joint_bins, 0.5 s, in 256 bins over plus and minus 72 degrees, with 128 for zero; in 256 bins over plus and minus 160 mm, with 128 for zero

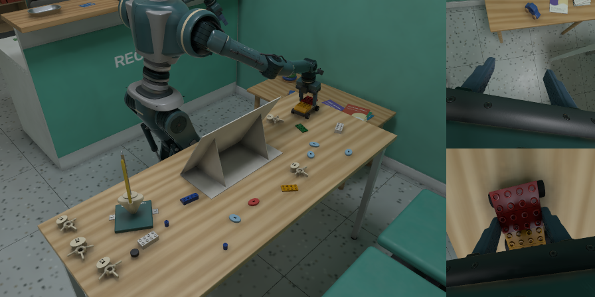R joints 55 36 -61 45 -115 64 -2, 591 -390 58, 18 0 -98, 12 -99 2, 63. L joints 61 44 -47 87 -118 78 9, 616 262 306, 49 -20 -85, -37 -93 1, 78. Torso joints 435. Base. Camera -883 -1321 1006, 55 58 -59, 73 -69 0

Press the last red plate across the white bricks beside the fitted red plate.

128 134 128 139 128 132 133 122 127 129 128 129 128 128 128 182 128 128 128 128
